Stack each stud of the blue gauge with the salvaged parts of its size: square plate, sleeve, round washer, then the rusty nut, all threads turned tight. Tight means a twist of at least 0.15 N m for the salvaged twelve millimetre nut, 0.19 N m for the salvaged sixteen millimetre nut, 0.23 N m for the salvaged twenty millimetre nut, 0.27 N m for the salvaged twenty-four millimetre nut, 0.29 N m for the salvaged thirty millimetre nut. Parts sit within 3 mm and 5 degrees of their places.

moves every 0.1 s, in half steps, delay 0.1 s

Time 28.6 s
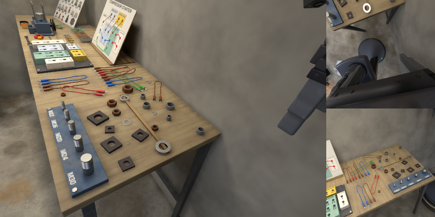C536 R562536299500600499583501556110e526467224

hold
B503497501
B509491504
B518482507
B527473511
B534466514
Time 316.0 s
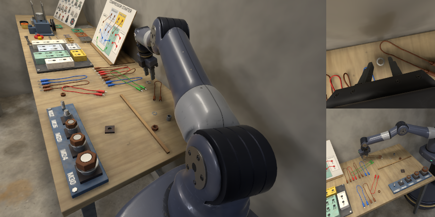C536 R502614468522596519566500425044e513535378

hold
hold
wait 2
R498498498
hold
hold
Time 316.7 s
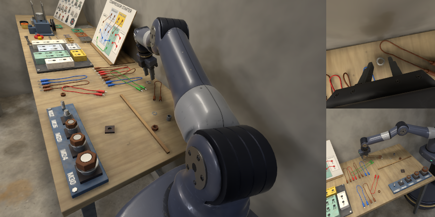C536 R501614468522596520566500425044e512534378

hold
R502500500502500498495
R503504505
R503506505503500496500
R503508505505500497500
R501506504505500497500
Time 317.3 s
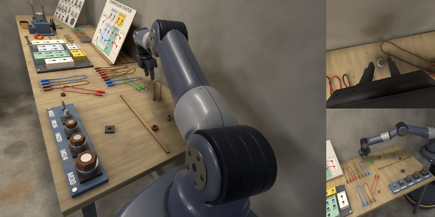C536 R502615469524595522566500425039e512536379

R502508500
R502510498
R502508498
R500508498
R500510498
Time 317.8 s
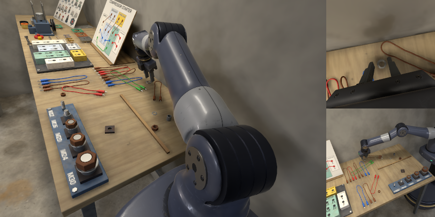C536 R502618469525594522566500425039e512538379

R500510498
R502508498
R500508498
R500510498
R500510500
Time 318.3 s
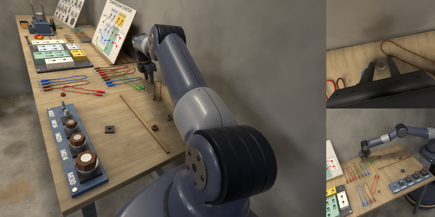C536 R502621469525594522566500425039e511539379

R502508500
R500498498
hold
hold
R502498498
hold
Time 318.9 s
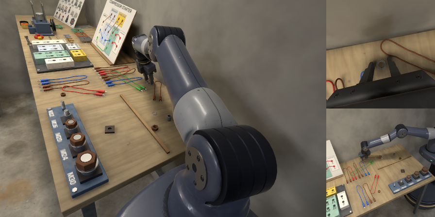C536 R502622469525594522566500425039e511540379

hold
R502498498500500500461
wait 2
R500498500
hold
R500498498
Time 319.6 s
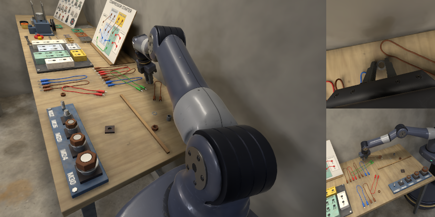C536 R502622470525594522566500425026e511540379

hold
hold
R500484498
R495468491
R479458468500490500500
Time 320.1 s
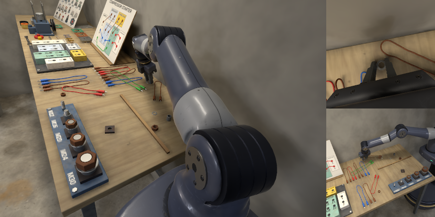C536 R502620469525594522566500425026e511537379

R460460441500480500500
R447468423500472500500
R440476414500468500500
R437482409498466500500
R439484410498466500500
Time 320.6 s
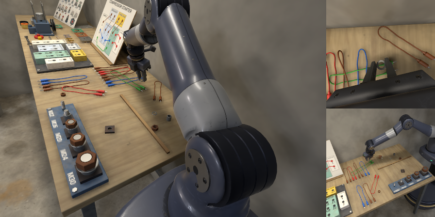C536 R489611452520594528582500442026e506512366

R437486409498464500500
R437484411500466500500
R437486409500466502500
R437486407498464502500
R439484410498466500500
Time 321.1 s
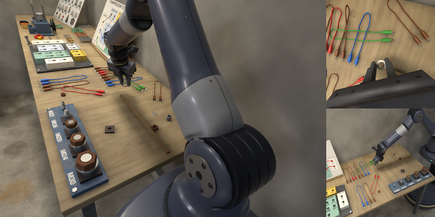C536 R471608427509594533596500473026e501497351

R439484412500466500500
R437486409500466500500
R437486409500466500500
R437484409498464500500
R435484407498464502500
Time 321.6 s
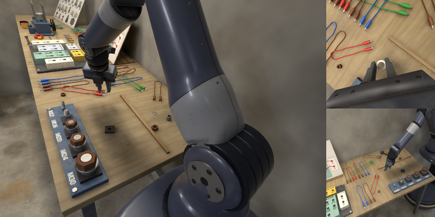C536 R454604402499594534600499506026e496489337

R439486410500466502500
R437488407500466500500
R441496412500466500500
R447504423498466500500
R463512448498470500500
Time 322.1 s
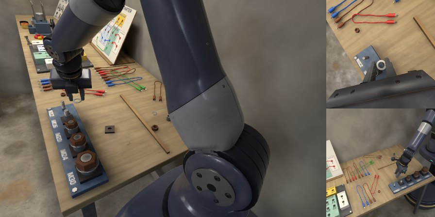C536 R437601378488594532593499538026e492485325

R482518473500478500500
R494516489500488502500
R501508496
hold
hold
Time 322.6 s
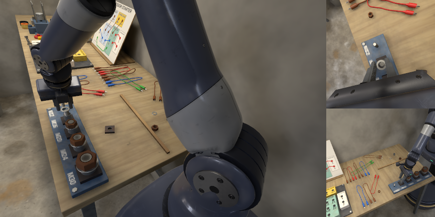C536 R432605372483594529587500550026e490487325

hold
hold
hold
R504500503
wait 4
R502500500
R502504500
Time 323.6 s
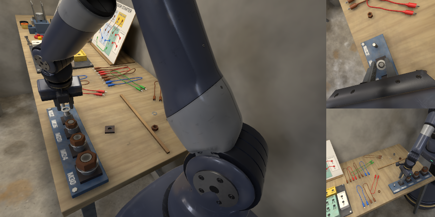C536 R433605373483594529587500550026e490487325

R502508500
R502510500
R502510500
R502508500
R502508498
